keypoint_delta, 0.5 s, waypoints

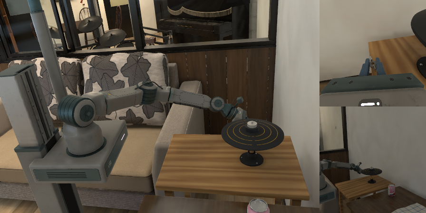R 388 729 1200, 81 53 -27, -31 0 -95, 18. Base. Camera 1519, -5 42 90, 99 12 0

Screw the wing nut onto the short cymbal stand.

R494371549496500495510500528 B500500500
